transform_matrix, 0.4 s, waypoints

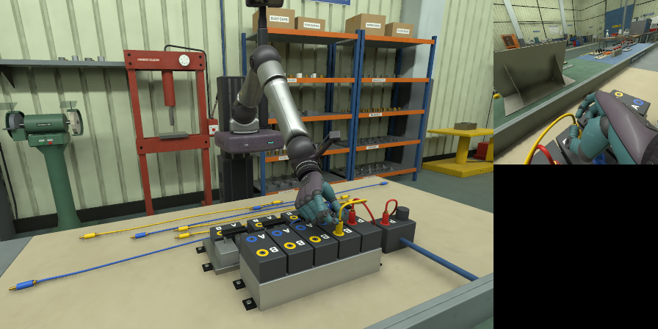R 802 -75 949, 65 29 -70, 51 -85 13, 6, tips 20 33 105, 18 64 108, 7 44 69, -10 40 64, -22 40 56. Base. Camera 1193 -436 1212, -90 35 -25, 37 93 -3
matrix: 0.564 0.511 0.649 0.802 0.442 -0.851 0.285 -0.075 0.698 0.126 -0.705 0.949; gripper: 0.006; thumb: 0.020 0.033 0.105; index: 0.018 0.064 0.108; middle: 0.007 0.044 0.069; ring: -0.010 0.040 0.064; little: -0.022 0.040 0.056
base: 0.000 0.000 0.000

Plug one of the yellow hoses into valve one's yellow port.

matrix: 0.573 0.510 0.641 0.790 0.439 -0.852 0.285 -0.078 0.692 0.118 -0.712 0.987; gripper: 0.014; thumb: 0.016 0.026 0.108; index: 0.017 0.065 0.107; middle: 0.007 0.044 0.075; ring: -0.010 0.041 0.066; little: -0.022 0.040 0.058
